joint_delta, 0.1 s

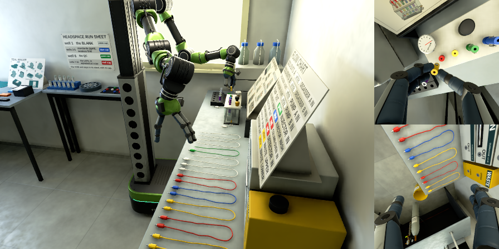R joints 65 57 40 -25 -108 -46, 342 -879 322, 17 -27 -95, 91 -33 26, 126, tips 0 -75 146, 12 74 147, -12 74 147. L joints -18 22 82 29 -109 81, 562 38 193, 13 16 -98, -57 -80 -21, 8, tips 0 8 142, 12 -13 145, -12 -20 147. Torso joints 825. Base. Camera 499 -1583 757, -13 87 -47, 99 13 -3

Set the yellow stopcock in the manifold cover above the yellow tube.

R500499503500499499500 L474527466525567683492t500494497i500509497m500500500 B500500500
